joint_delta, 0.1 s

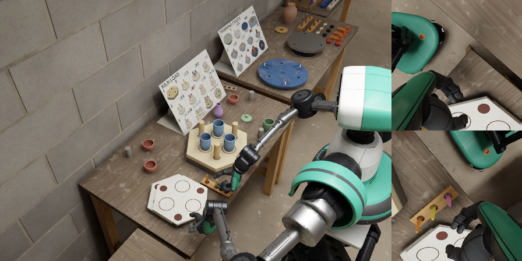R joints 66 22 -97 99 43 -61 -102, 455 57 113, 82 28 -49, -53 6 -85, 27, tips 15 26 124, 23 68 125, 6 68 125, -10 40 67, -22 39 60. L joints 42 73 -73 118 51 -52 -137, 428 266 109, 82 -20 -54, 54 -5 84, 28, tips 15 -25 125, 24 -68 125, 6 -68 125, -10 -40 66, -21 -39 59. Torso joints 344. Base. Camera -38 897 1322, 43 -59 -68, -82 -58 -1

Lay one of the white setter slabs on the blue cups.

R510450450453499508394499t500500500i500500501m500500500r500500500l500500500 L472442470442408539464499t500499500i500500500m500500500r500500500l501500499 B500500500
